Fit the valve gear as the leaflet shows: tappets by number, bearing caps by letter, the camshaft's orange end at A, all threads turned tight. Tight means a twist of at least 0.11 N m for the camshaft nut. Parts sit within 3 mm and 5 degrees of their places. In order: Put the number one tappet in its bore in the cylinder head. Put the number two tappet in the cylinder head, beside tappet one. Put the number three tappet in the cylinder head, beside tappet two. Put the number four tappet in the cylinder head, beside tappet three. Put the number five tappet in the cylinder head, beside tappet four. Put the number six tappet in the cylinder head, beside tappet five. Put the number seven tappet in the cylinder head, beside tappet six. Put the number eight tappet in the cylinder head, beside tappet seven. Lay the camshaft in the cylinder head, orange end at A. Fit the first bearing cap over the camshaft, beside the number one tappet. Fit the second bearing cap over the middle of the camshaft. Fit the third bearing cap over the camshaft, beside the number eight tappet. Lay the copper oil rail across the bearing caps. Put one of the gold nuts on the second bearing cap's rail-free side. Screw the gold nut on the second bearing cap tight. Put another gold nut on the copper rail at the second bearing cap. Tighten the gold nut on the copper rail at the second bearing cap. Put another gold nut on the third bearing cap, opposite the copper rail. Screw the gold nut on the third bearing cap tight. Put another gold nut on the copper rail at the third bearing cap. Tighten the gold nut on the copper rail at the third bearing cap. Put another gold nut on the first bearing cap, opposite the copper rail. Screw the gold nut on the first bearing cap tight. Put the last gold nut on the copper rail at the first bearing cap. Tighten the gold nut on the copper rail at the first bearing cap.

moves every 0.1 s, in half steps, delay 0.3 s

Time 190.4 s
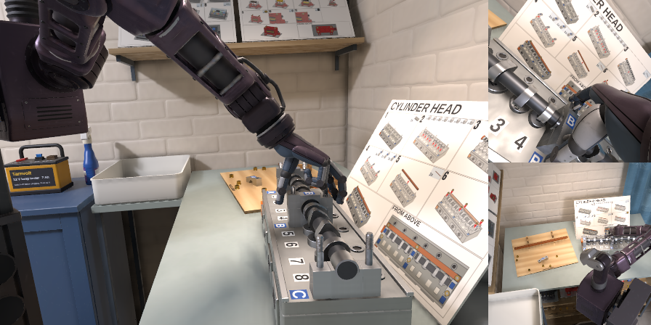C513 R527545379500600497600500501081t513490603i520588605m505589605r492534552l482533548e462464341

hold
Rr500500501
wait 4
R500496503
R500480503
R500460503
R498438504
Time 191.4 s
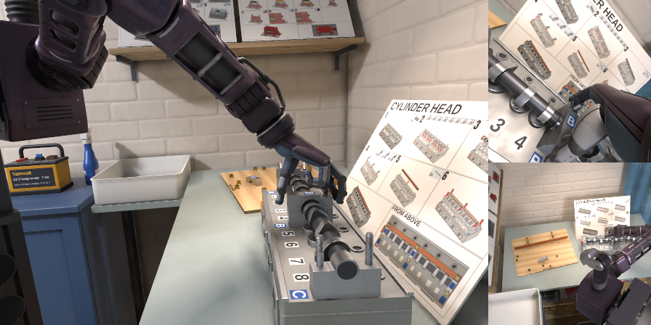C513 R527545379500600497600500501081t513490603i520588605m506589605r492534556l482533550e462464341

R496424511500498500500e475470495
R493424529500488500500e479474496
R490438547500478500500
R488466564500470500500
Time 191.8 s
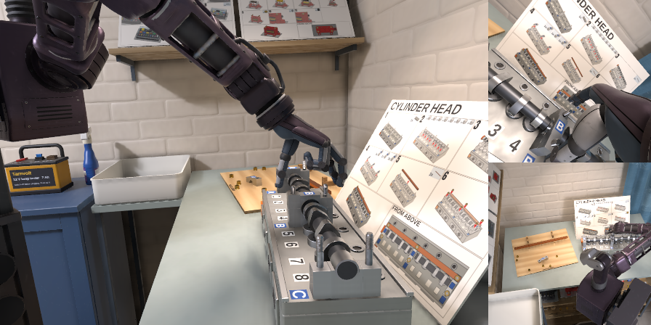C513 R527536380500600497600500501081t513490603i520588605m506589605r492534556l482533550e459460341

R487494575501466502500
R485512580501464502500
R485520580500464500500
R485522580500464500500
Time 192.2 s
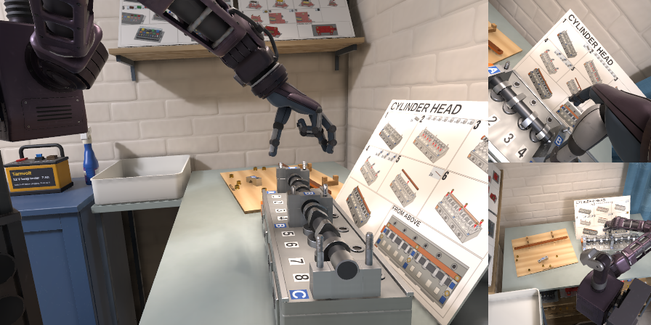C513 R525525390501600497598500518081t513490603i520588605m506589605r492534556l482533550e457456341

R485522577501464502500
R485522577501464502500
R485524577502464499500
R485522577502464499500
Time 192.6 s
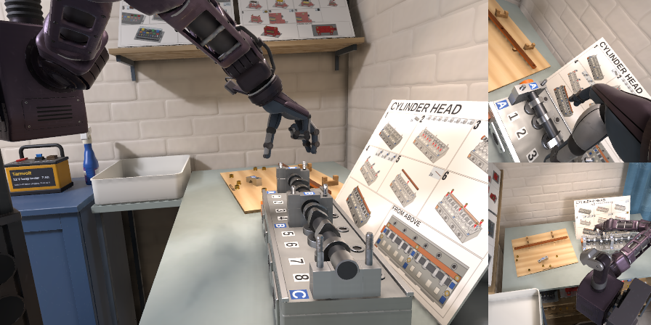C513 R522529406501600498591500542081t513490603i520588605m506589605r492534556l482533550e464460344

R485522577500464500500
R484522578501464502500
R485524577501464502500
R485522577500464500500
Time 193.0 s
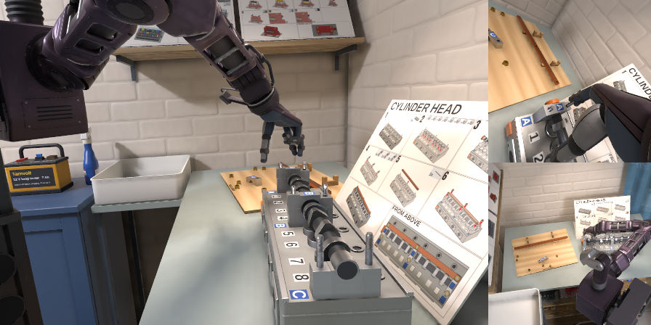C513 R519534421501600498577500564081t513490603i520588605m506589605r492534556l482533550e473466349

R484522575500464500500
R484522575502464499500
R485522577503464500500
R485522577501464502500
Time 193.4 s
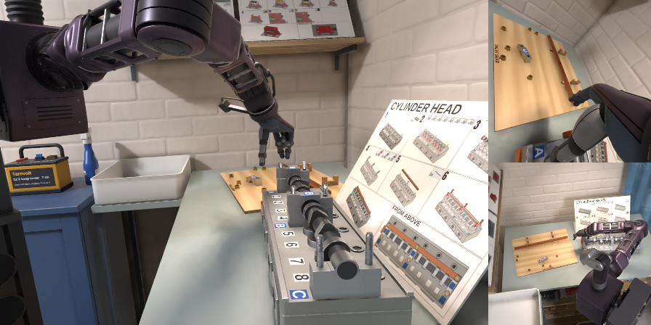C513 R516539437501600499557501582081t513490603i520588605m506589605r492534556l482533550e481475356

R482522576500464500500
R482522576500464500500
R484522575500464500500
R485520577502466499500
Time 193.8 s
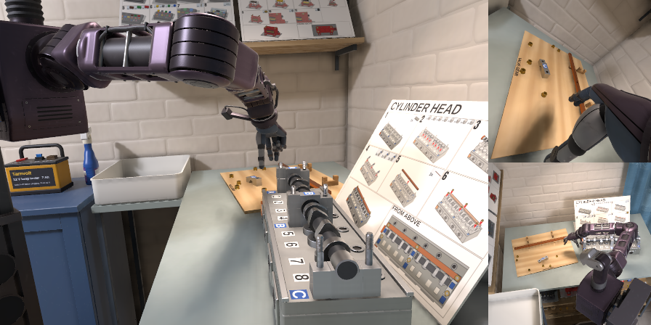C513 R513544453500600499534500594081t513490603i520588605m506589605r492534556l482533550e488485366

R484522575502466499500
R484522575500464500500e515532575
R484522575500464500500
R484520575500464500500
